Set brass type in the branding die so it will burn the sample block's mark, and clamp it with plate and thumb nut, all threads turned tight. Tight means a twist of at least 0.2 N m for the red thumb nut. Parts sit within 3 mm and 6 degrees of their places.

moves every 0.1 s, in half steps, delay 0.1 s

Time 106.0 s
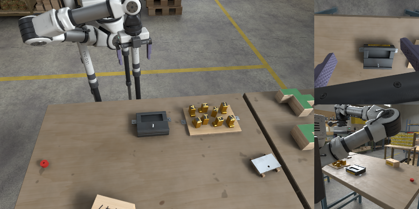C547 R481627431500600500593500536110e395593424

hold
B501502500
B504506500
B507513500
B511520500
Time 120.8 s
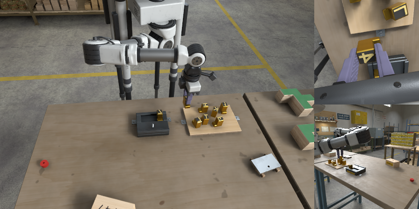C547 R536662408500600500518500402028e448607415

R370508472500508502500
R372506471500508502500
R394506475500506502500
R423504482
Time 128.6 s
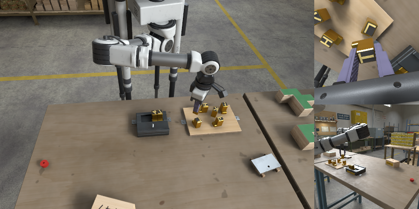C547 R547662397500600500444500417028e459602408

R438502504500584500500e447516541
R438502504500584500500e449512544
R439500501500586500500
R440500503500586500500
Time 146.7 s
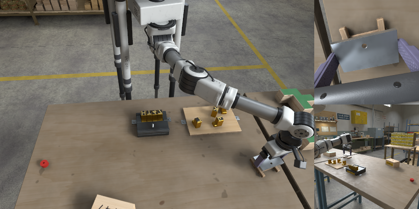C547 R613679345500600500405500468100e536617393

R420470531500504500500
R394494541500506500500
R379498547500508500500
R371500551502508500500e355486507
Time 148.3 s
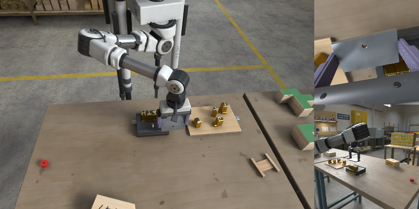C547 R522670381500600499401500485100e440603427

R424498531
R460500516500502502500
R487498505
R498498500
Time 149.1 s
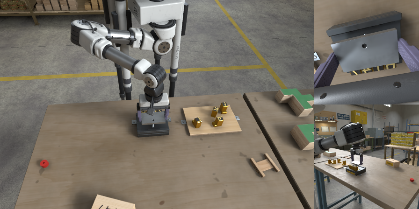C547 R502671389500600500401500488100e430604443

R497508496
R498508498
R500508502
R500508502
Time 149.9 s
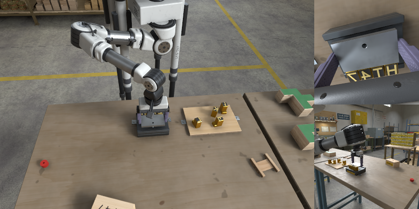C547 R501675389500600500401500489100e430606442

R500510500
R500508500
R500508500
R500508500
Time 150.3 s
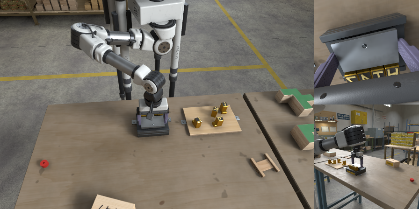C547 R501678389500600500401500489100e430607442

R500508500
R500506500
R500508500
R500510500500500500500
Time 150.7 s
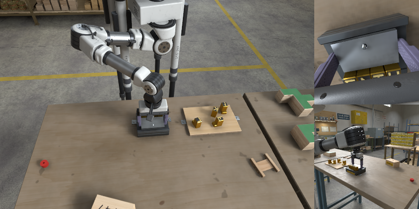C547 R501680389500600500401500489100e430608442

hold
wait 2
R500498500
hold
hold
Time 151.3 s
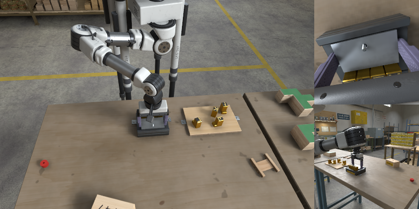C547 R501681389500600500401500489100e430608441

hold
R500500500500500500510
hold
hold
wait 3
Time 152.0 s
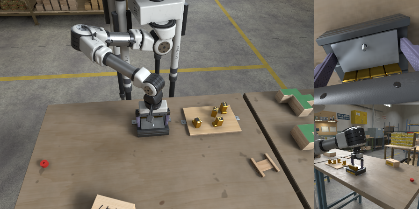C547 R501681389500600500401500489110e430608441

R500492500
R500472500
R495450497500500500460
R480436492500500500460
R460440483500500500460
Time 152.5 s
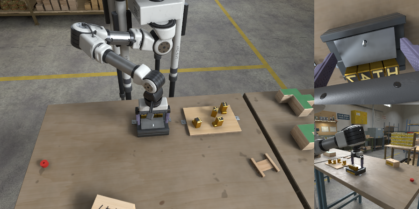C547 R501675389500600500401500489110e430606443

R436464473
R414486463500500500460
R394500455500500500460
R383502451500500500460
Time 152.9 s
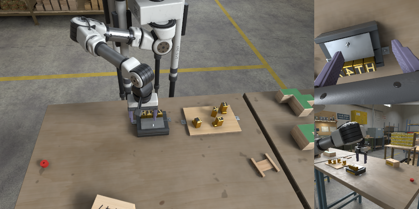C547 R489667383500600500401500489076e428604449

R379502450
R380502449
R379502450
R380502447
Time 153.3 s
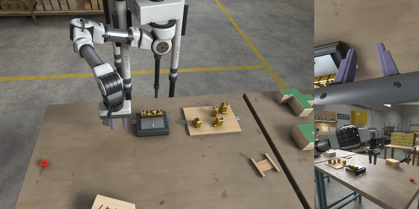C547 R465667373501600500401501489036e425608454

R380502447
R380502447
R380500447
R382502447
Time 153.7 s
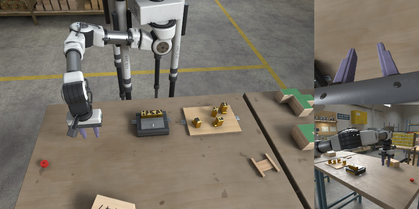C547 R440668362501600500401501489036e425611451

R382502447
R382502449
R386502448
R400508454
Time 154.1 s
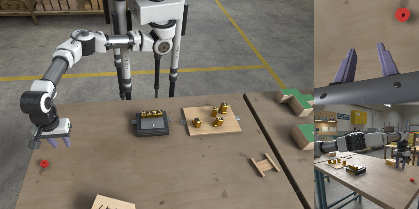C547 R415668352501600500401501489036e429614440

R426530465
R453550476
R477560486
R493554493500500502500
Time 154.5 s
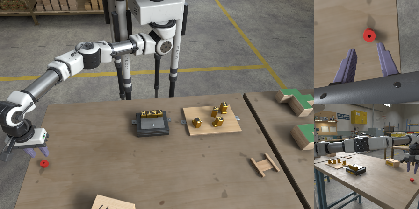C547 R398673344501600500401501489036e436620426

R500532498
hold
hold
hold
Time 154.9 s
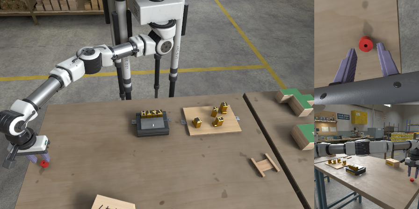C547 R397680344500600500401500489036e436623425

R501512496500508500500
R503526495500514500500
R503536495500512500500
R500536500
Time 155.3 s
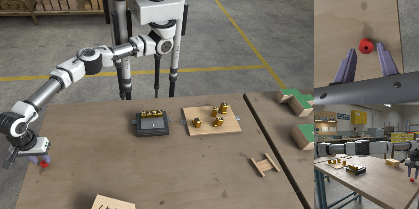C547 R398683343500600500400500494036e436625425

R500526500
hold
hold
R500498500500500500464
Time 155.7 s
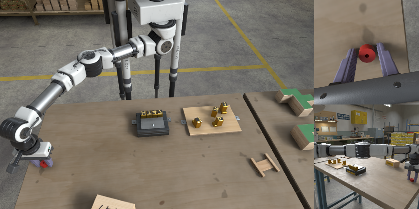C547 R398688343500600500400500496036e436627425

hold
hold
hold
hold
hold
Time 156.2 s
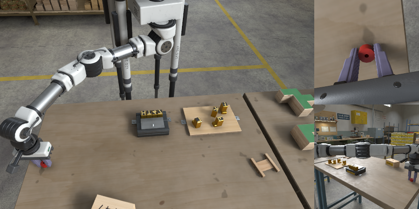C547 R398688343500600500400500496026e436627425

hold
hold
R498472500
R500442500
R502414502500498500500
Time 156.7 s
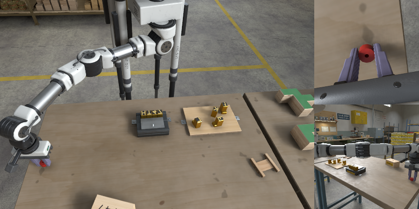C547 R398684343500600500400500496025e436626425

R507406503500492500500
R522426508500478500500
R540456517500460500500
R557482524500442500500
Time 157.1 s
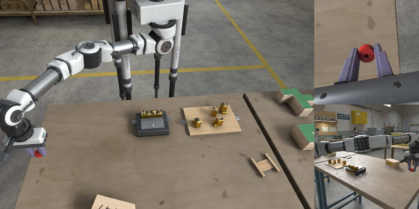C547 R401668344499600500401499485025e436618426

R570494527500430498500
R577500530500422498500
R579502532502420500500
R579502532502420500500
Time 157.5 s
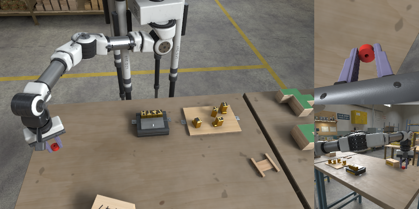C547 R413667349500600500417499445025e430615438

R579502532502420498500
R579502532502420498500
R579500532500420498500
R579502532500420500500
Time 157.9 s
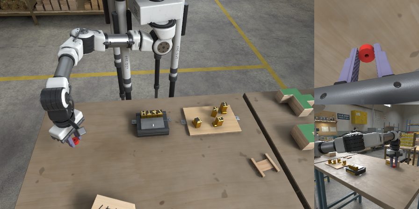C547 R432667357500600500467500406025e426614446

R579502530500420500500e492514514
R581502529502420500500e494514511
R579500532502420500500
R579500532502420500500
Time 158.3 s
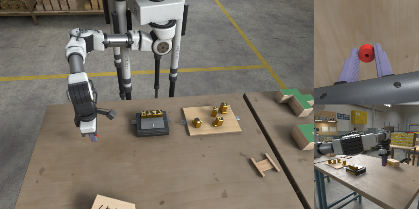C547 R448667363499600500524500403025e424616450

R579500532502420498500
R579502530502420498500
R579502532500420500500
R579500532500420500500
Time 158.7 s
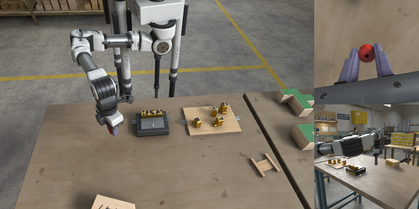C547 R465668370500600500573500432025e424617450

R579500532500420500500
R579502530502420500500
R579502530502420500500
R579500532502420500500
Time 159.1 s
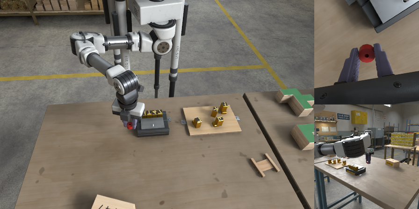C547 R481668377499600500599501483025e425619447

R579500532500422498500
R573500529500428498500
R564504525500436500500
R546516518500454500500
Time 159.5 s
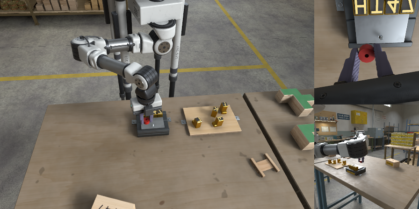C547 R497668383500600500593500536025e427621441

R529528511502472500500
R513522506502486500500
hold
hold
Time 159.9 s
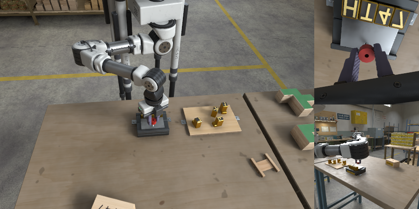C547 R502672385500600500584500554025e429623437

hold
R498504500
R498508502
R498510502
R500510502
